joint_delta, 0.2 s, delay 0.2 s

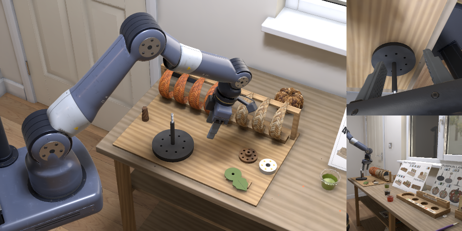R joints 2 55 67 7 75 21, 552 10 896, -27 14 -95, -44 -90 0, 59. Torso joints 521. Base. Camera -55 -1100 2115, 29 67 -68, 91 -41 -2

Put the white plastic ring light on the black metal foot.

R637688240653633711508 B500500500
